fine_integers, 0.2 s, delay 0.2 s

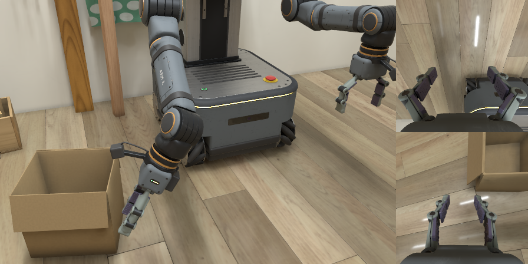R 501 -421 150, 0 -53 -85, -95 26 -16, 56. L 422 217 259, 0 0 -100, 0 -100 0, 106. Camera 1046 -475 669, -81 31 -51, 35 94 1
50115,-42149,14954,16160,-22173,6260,5590,42250,21687,25903,-31402,5,24,10600

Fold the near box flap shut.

50149,-42146,11663,16160,-22176,6249,5588,42232,21693,22579,-31405,5,13,10600
